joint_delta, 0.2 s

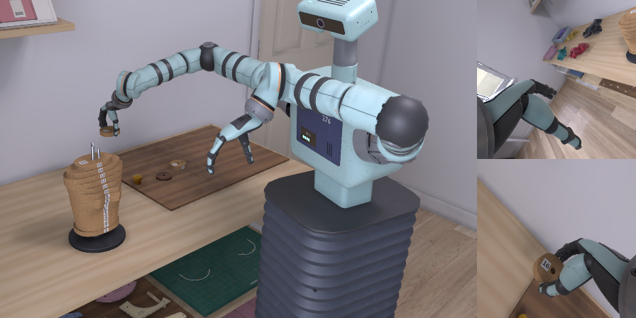R joints 44 93 -47 91 84 -92 121, 464 -596 965, 1 0 -100, 27 -96 0, 50, tips 12 7 104, 18 70 105, 3 70 105. L joints 117 69 -79 127 113 -99 116, 431 118 1156, 0 0 -100, -100 0 0, 81, tips 13 10 103, 18 -89 104, 3 -90 105. Torso joints 258. Base. Camera 984 1028 1668, -48 -77 -42, -86 51 6

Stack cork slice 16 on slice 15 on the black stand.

R570475509511549385544485t502520498i500488499m500494499 B500500500
